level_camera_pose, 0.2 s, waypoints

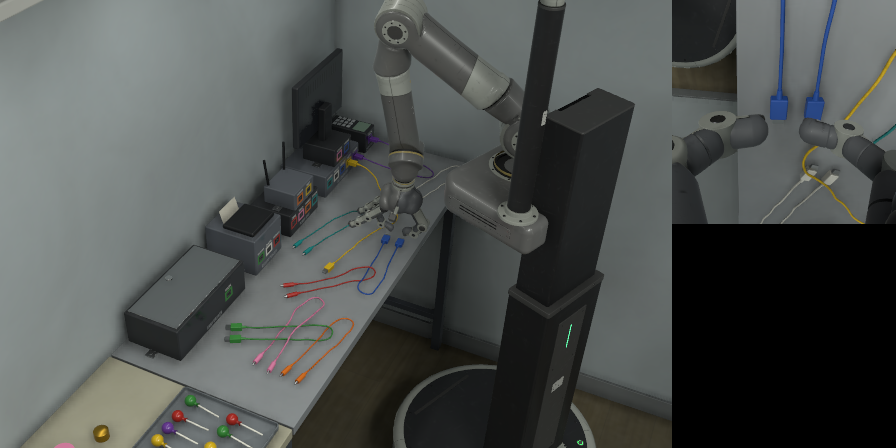R 185 1459 1938, -2 99 16, -93 -7 35, 24, tips 0 -25 158, 30 122 159, 0 22 160, -30 119 162. Base. Camera 1523, 1 60 80, 100 -1 0
R546865734498599516407493535024t500500500i500500500m500500500r500500500 B500500500

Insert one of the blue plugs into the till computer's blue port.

R546867734498599515407493535015t500505500i500502498m500495500r500506494
